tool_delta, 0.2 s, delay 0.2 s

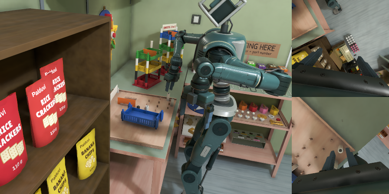R 206 663 1577, -10 99 10, 73 0 68, 34. L 218 466 831, -1 100 1, 64 1 -77, 110. Base. Camera 1580, 3 42 91, 100 -7 0

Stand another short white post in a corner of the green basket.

R493499532501502500500 B500500500
